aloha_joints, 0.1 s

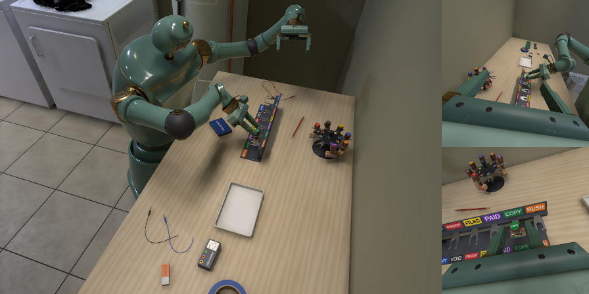R joints 127 16 -101 121 80 -97 -50, 558 16 103, 75 17 -64, 22 -98 1, 40. L joints 82 60 -14 90 -88 101 -70, 564 317 318, 36 -89 -29, -93 -35 -9, 110. Torso joints 139. Base. Camera 905 -855 933, -35 61 -71, 86 51 2
[1.432, 1.055, -0.240, 1.569, -1.535, 1.768, -1.215, 1.00, 2.214, 0.275, -1.769, 2.119, 1.391, -1.699, -0.870, 0.36, 0.139, 0.000, 0.000, 0.000]

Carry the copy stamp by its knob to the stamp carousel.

[1.431, 1.055, -0.240, 1.570, -1.535, 1.768, -1.215, 1.00, 2.184, 0.272, -1.779, 2.086, 1.349, -1.676, -0.897, 0.36, 0.139, 0.000, 0.000, 0.000]
